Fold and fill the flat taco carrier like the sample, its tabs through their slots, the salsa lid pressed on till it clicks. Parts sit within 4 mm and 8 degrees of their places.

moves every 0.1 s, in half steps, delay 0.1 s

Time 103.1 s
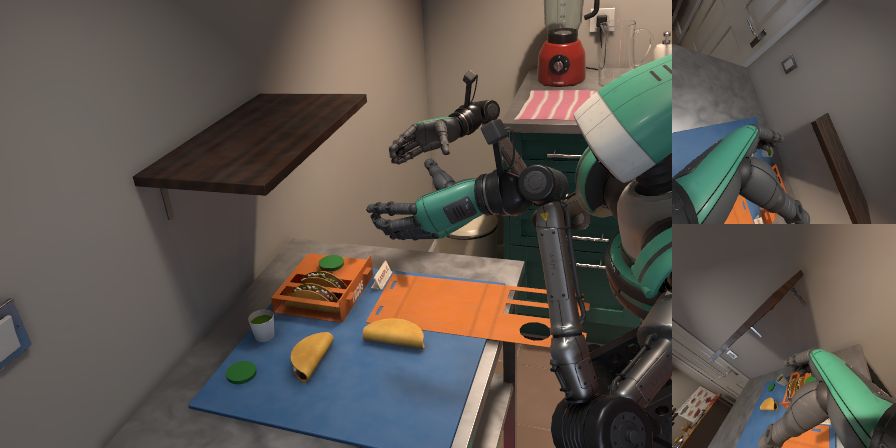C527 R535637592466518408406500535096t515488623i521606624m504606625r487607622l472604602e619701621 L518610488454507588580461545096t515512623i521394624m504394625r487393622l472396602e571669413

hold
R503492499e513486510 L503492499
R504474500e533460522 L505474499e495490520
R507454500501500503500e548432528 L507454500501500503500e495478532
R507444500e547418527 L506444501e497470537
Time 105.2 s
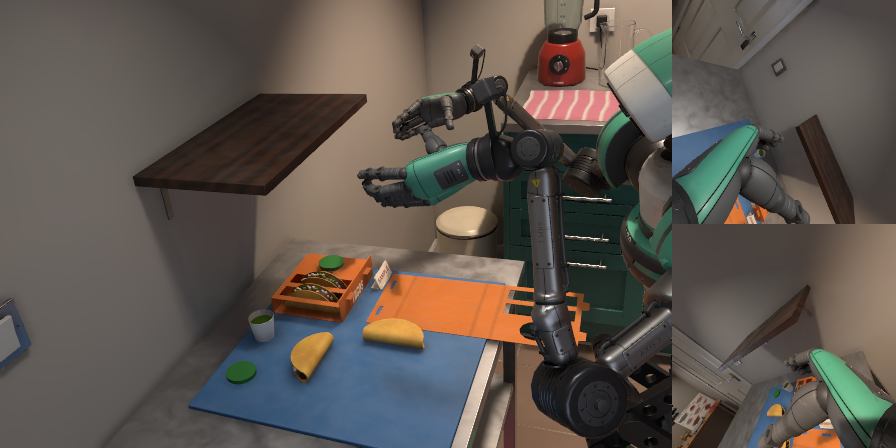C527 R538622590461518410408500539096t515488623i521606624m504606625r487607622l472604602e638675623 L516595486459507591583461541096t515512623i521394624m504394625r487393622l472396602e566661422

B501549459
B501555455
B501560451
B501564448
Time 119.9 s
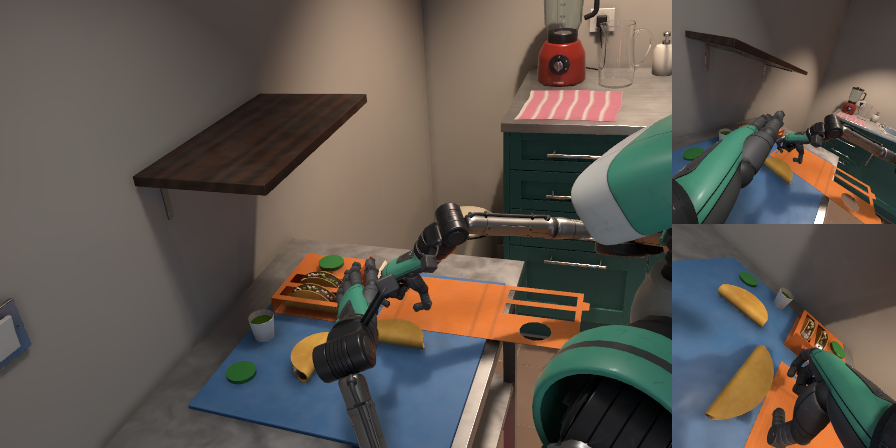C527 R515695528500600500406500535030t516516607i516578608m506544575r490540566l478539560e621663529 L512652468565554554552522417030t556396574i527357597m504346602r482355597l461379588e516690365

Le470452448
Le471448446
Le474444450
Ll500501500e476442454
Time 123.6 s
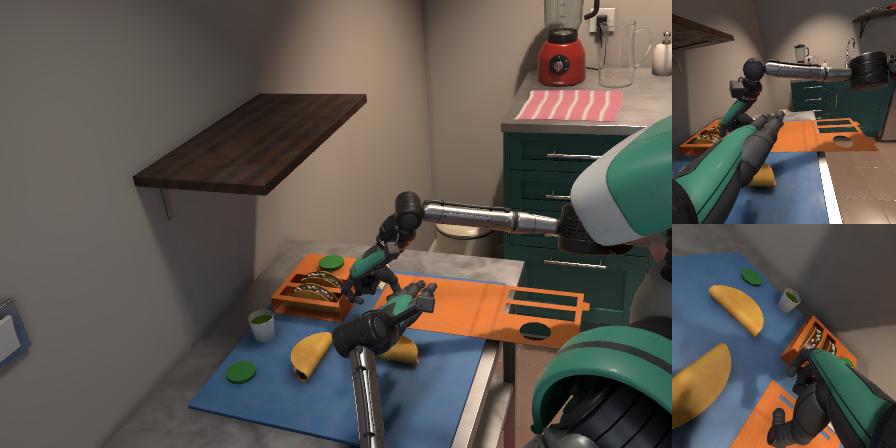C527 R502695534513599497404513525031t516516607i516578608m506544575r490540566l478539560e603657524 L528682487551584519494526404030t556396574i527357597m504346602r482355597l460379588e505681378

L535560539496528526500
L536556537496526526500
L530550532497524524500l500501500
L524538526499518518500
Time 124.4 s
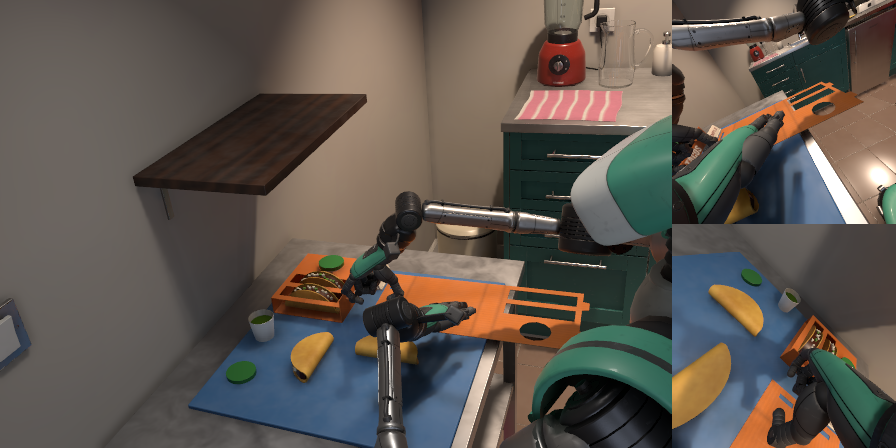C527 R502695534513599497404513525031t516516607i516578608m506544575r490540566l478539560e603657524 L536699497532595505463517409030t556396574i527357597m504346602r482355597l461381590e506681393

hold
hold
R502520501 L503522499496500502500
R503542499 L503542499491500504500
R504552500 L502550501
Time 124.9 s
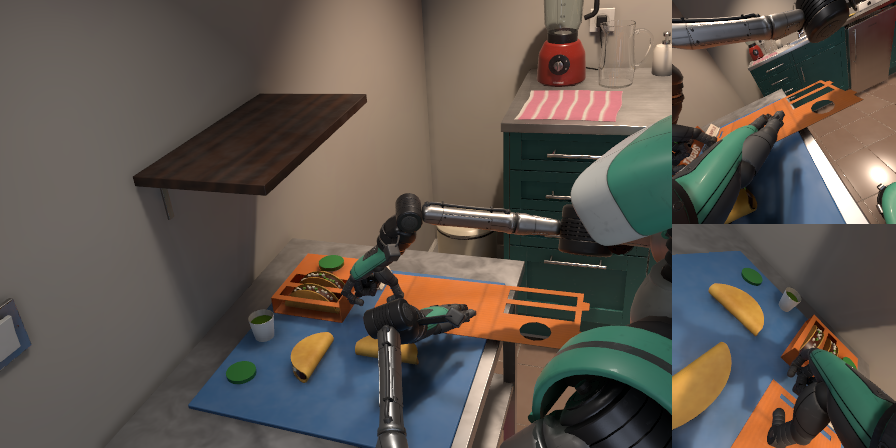C527 R502697534513599497404513525031t516516607i516578608m506544575r490540566l478539560e603658524 L536701496531595503463515408030t556396574i527357597m504346602r482355597l460380588e507681393

R502542501 L499542502
R505530499 L500538500
R508518495 L501534498
R513508494 L501522498r500501501
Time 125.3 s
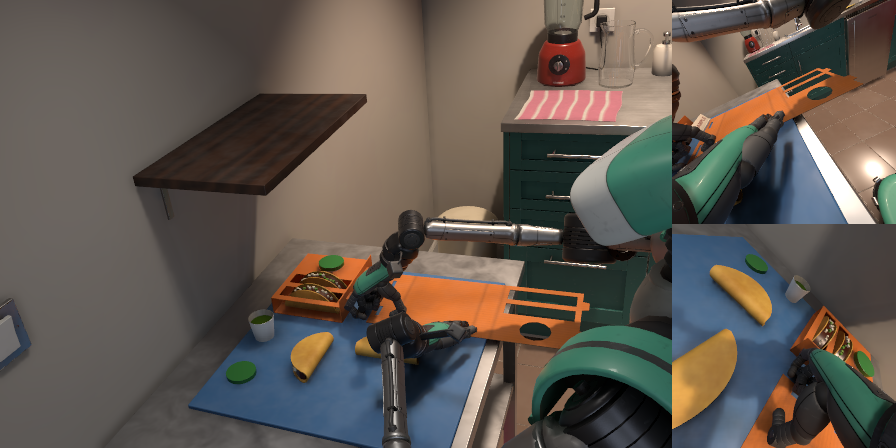C527 R503705534513599497404513525031t516516607i516579607m506544575r490540566l478539560e604662523 L536710497530595501463513408030t556396574i527357597m505346602r483354596l460379588e508684393

R516506493e514498508 L501514498497500501500r499501502
R514502496499500497500 Lr499501502l499499498
R508498498i500496500 Lr499502503l499499497
R507492500 Lm499502501l499499497
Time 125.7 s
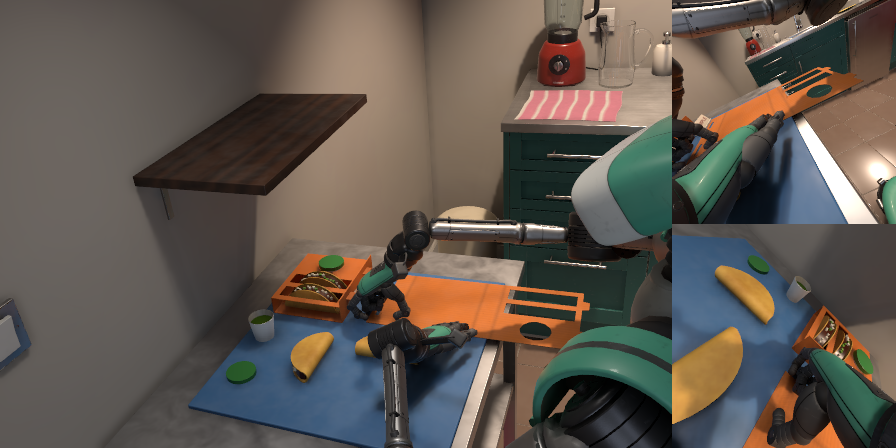C527 R505705533512599497404513525033t516516607i515583608m506544575r490540566l478539560e606661524 L536711497530595504463515408031t556396574i527357597m505345601r483353594l461378587e509684391

R507486500i501494500 Ll499499497
R508480498i501493499 Lr497503504l499499497
R508478498i501492499 Lm498502502l499499497
Lr495503504l499499496
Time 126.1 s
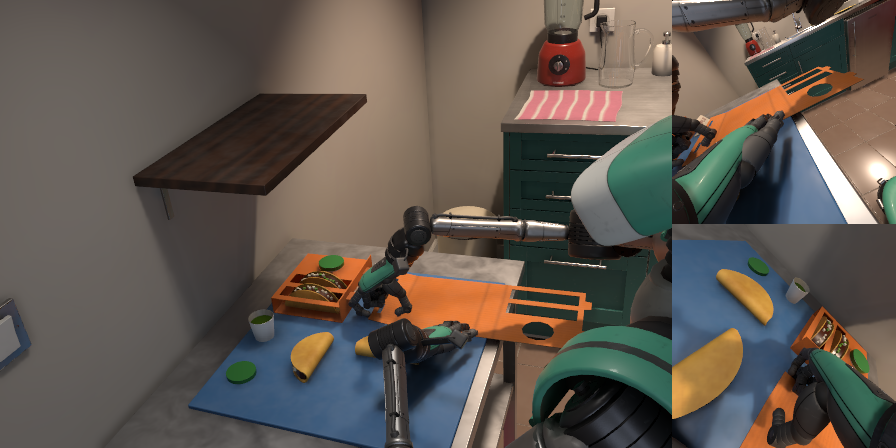C527 R506702533513599497404513525032t516516607i515581608m506544575r490540566l478539560e607661525 L536711497530595504463515408030t556396574i527357597m505346600r485352595l460378586e509685391

R503492499i500498500 Lm498502502r495504505
Ri500502500 Lr495505505
Ri500503500 Ll500500501
Lm498503504l501501503
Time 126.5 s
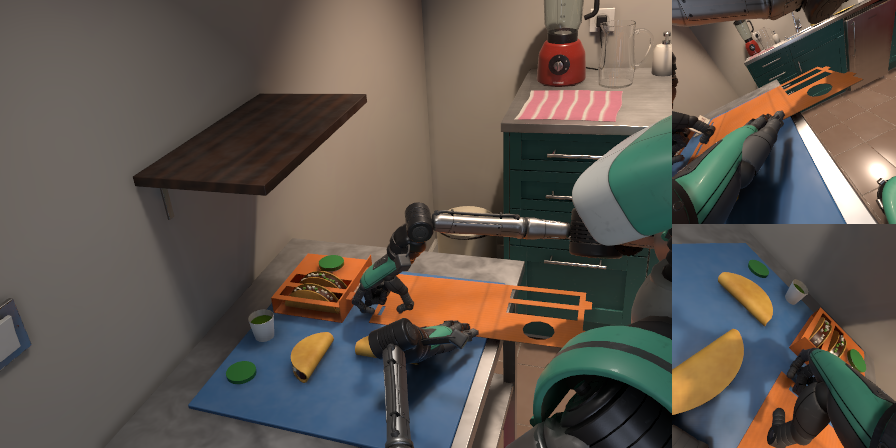C527 R507700533513599497404514525030t516516607i516577608m506544575r490540566l478539560e608660525 L537711497530595504463515408030t556396574i527357597m504346600r483353595l459377582e509685392

Lr495507506
Lm499502503r495507507l500500501
R495504504 L498512499m499502503
R485510510500498500500 L497516498m499502503r495507508
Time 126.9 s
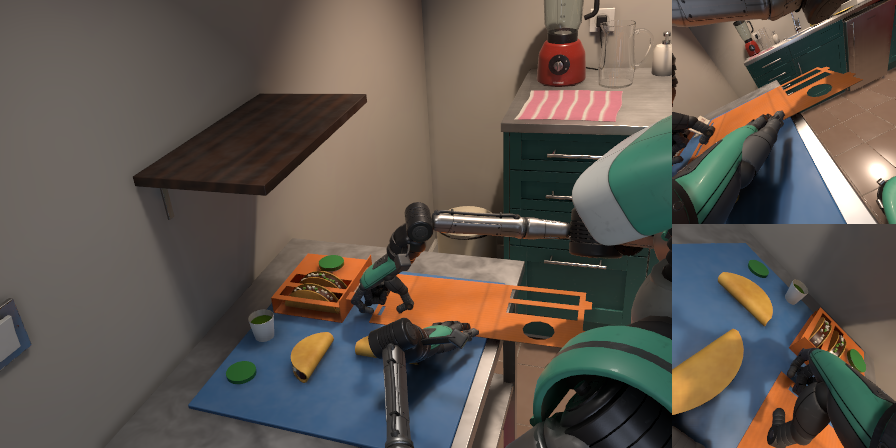C527 R507700533513599497404514525030t516516607i516578607m506544575r490540566l478539560e607660525 L537711497530595504462515409030t556396574i527357597m504346601r483354595l460377585e509684392

R480516511 L497518498
R483520509 Lr495507507
R491522507 Lr495508509
R498522503 Lr495509509
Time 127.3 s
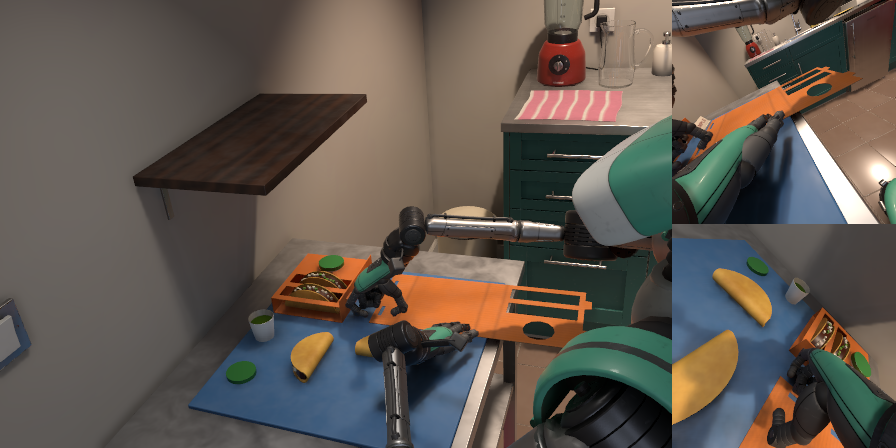C527 R503704534513599497404514524030t516516607i516578607m506544575r490540566l478539560e604660524 L537711497530595505462517409031t556396574i527357597m504345601r483353594l460376585e509685391

R499516502 Ll500501501
R499510502 Lr495510510
R503510499i499501501 Lm499503503l501501500
R508508498 Ll500500499
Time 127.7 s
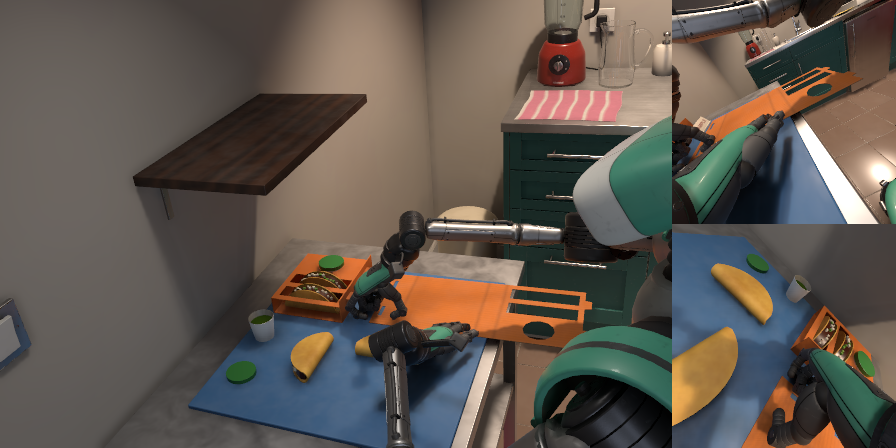C527 R503705535513599497404513524030t516516607i516577606m506544575r490540566l478539560e604661523 L537711497530595505462517409030t556396574i527357597m504346601r483353595l460377585e509685391

R512508495i499502502 Lm499503504l500501500
R515510495 Lm499504504
R516510496 Lr494510510l500500501
R515510497i500497502 Lr494510511l500500501
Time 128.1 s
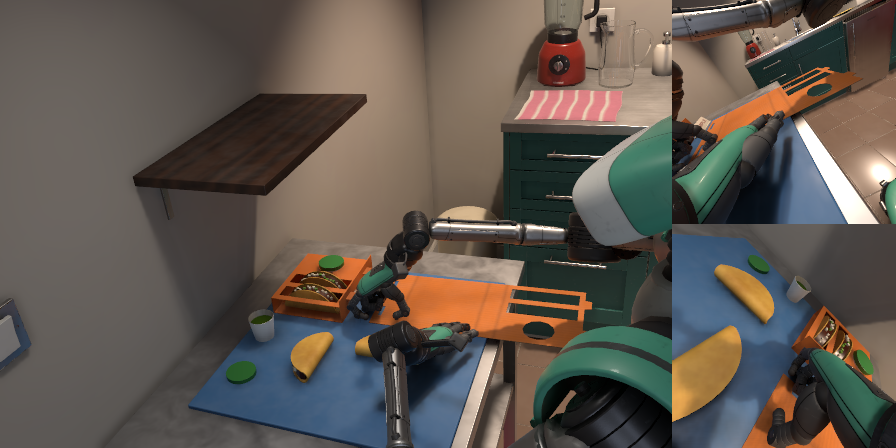C527 R505705534512599497404512524032t516516607i516581607m506544575r490540566l478539560e607662524 L537711497530595505462517409030t556396574i527357597m504346601r483354595l460377585e509685391

R513508498
R508506498i500496501 Lm499504505r494512512
R505504499i501495501
R505502499i501494500
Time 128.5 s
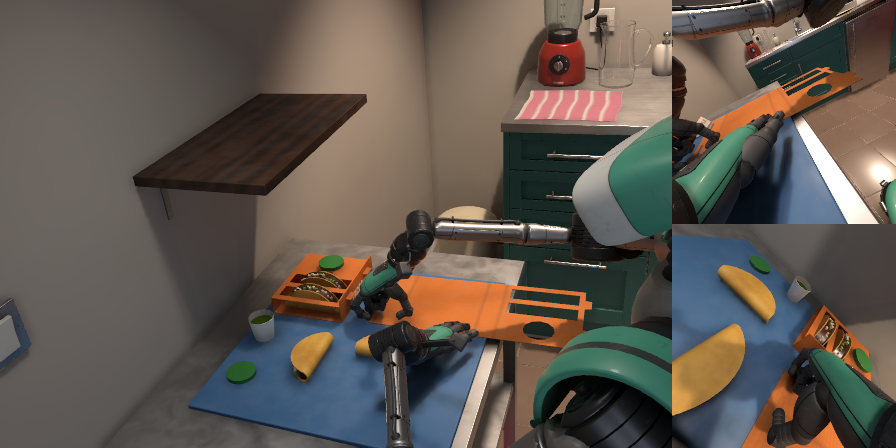C527 R506704533512599497404512524033t516516607i515583609m506544575r490540566l478539560e608662525 L537711497530595506462517409030t556396574i527357597m504347602r483354596l460377586e509685391

R507496500i501493500 Lm500504504
R507492500i501492499 Lr494512511
R507486500i501490498 Ll500500499
R510482499i501489497 Lm499503504
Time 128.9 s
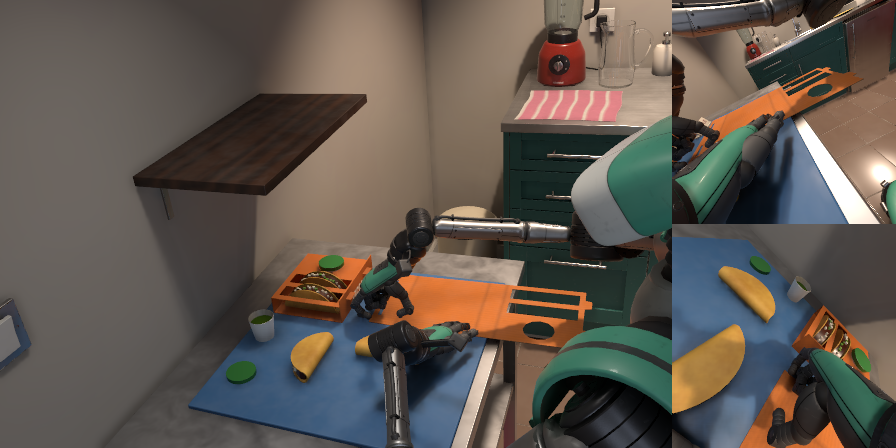C527 R507703533513599497404513524033t516516607i515584610m506544575r490540566l478539560e608661525 L536711497530595506462518409030t556396574i527357597m505347602r483354596l460378586e509685391

R511486497i502488497 Lr494512512
Ri502487496
R507502500i502486496 Lm499503503r493513512l500500501
Ri502485496 Lm499502502r493512511
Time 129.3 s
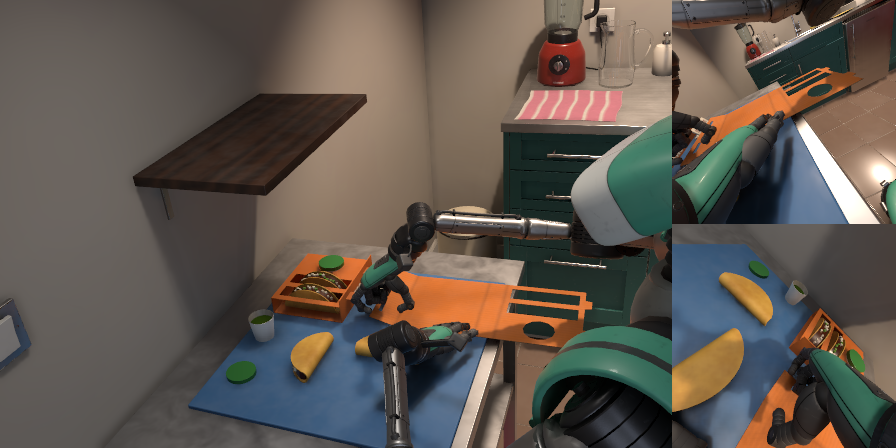C527 R507700533512599497404513524033t516516607i515583609m506544575r490540566l478539560e608661525 L536711497530595506462518409030t556396574i527357597m505347602r483354597l460378585e509685391

Ri502485496
Ri502485496 Lm499503503r493513512
Ri503485496
Ri503484496 Ll500500499
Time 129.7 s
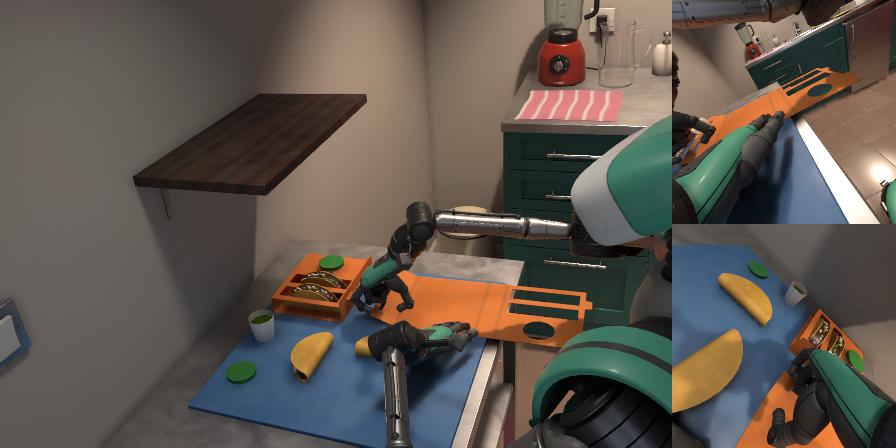C527 R507700533512599497404513525032t516516607i515582607m506544575r490540566l478539560e608661525 L536711497530595506462518409030t556396574i527357597m505347602r483354597l460378586e509685391

R508506498499498497500i502485496 Lm498502503r493514512
Ri502485496
Lm498502502r492514512
Ll500500501
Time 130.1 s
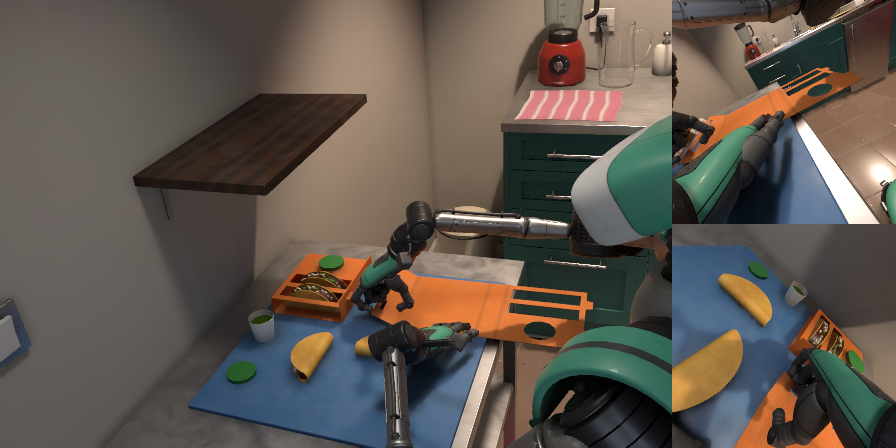C527 R507700533512599497404513524031t516516607i516579606m506544575r490540566l478539560e608661525 L537711497530595506462518409030t556396574i527357597m505347603r483355597l460378585e510685391

Ri502486497 Lm498501501r492514513
Lm498502502
Ri502486498 Lm498502502
R512502495 Ll500500499
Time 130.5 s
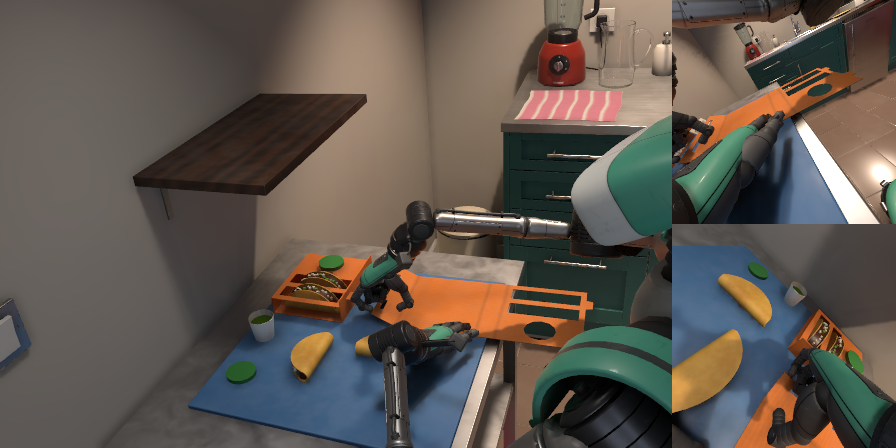C527 R507700533512599497404513524031t516516607i516579606m506544575r490540566l478539560e608660525 L537711497530595506462518409030t556396574i527357597m505347602r483355597l460378586e509685391

R515492495i502486498 Lr491514513
R521486492
R529484489i502487498 Lr491515513
R533486487 Lr491514512l500500501
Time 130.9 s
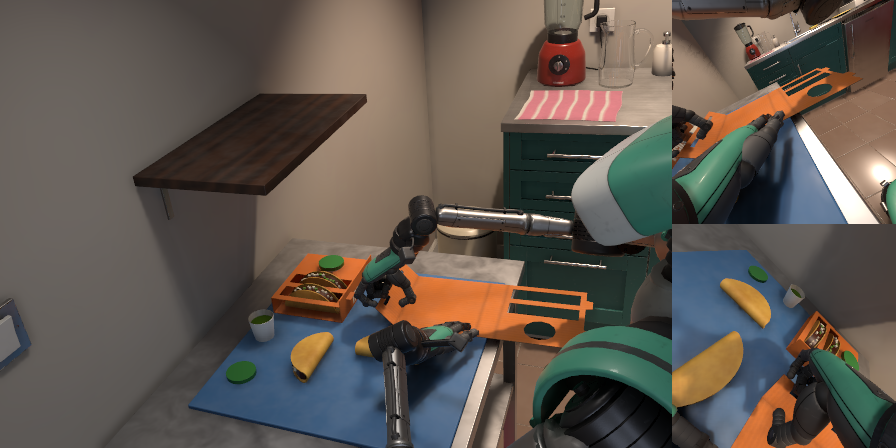C527 R509696532512599497404512524027t516516607i517572605m506544575r490540566l478539560e609660526 L537711497530595506462518409030t556396574i527357597m504347602r482355597l460378585e509685391

R535492488i500496502 Lr492514512
R533494487i499501502 Lm499501501
R532494489i499504502 Lr493514513
R535498488i499506502 Ll500500499
